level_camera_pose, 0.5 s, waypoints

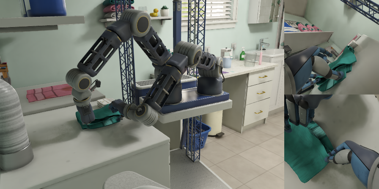R -257 385 869, -37 61 70, 40 79 -47, 0, tips 13 33 106, 14 46 106, 6 37 56, -8 35 50. L -146 387 936, -54 67 51, 49 74 -46, 40, tips 13 -3 104, 12 -76 105, 5 -37 62, -8 -34 55. Camera 427, -1 31 95, 100 5 0
R436596467463561570540579453000t500500500i500500500m500500500r500500500 L463597484446567551549574454040t500500500i500500500m500500500r500500500

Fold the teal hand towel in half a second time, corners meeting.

R433596464t501512496i502490496 L463597484446567551549574454045t500505499m499500500r499500500
